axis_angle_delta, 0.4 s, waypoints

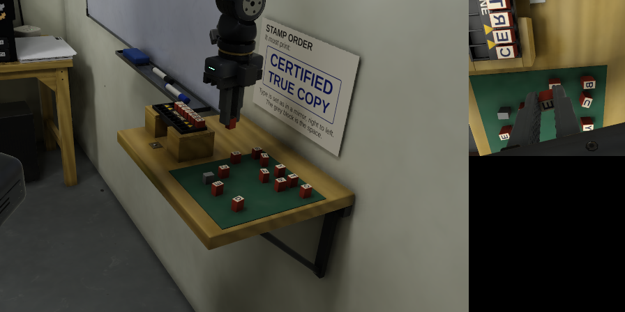R 374 -413 928, 0 0 -100, 76 -65 0, 16. Base. Camera -501 -464 1304, 88 3 -47, 9 -99 9

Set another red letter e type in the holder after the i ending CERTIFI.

position: 7.2 8.7 0.6; rotation: 0.02 -0.01 -1.00 6.6; gripper: 0.0
base: 0.0 0.0 0.0
